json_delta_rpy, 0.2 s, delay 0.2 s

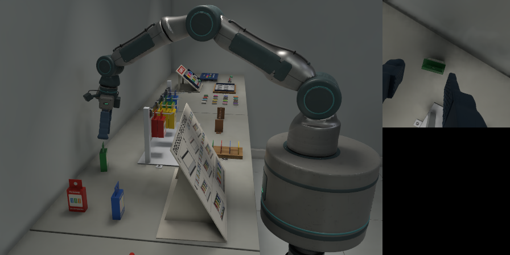R 768 -7 144, 13 5 -99, 38 -92 0, 63. Base. Camera 127 1090 611, 25 -90 -34, -96 -27 1

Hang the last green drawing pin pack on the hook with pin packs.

{"arm": {"position": {"x": 0.4, "y": 0.3, "z": -1.1}}}
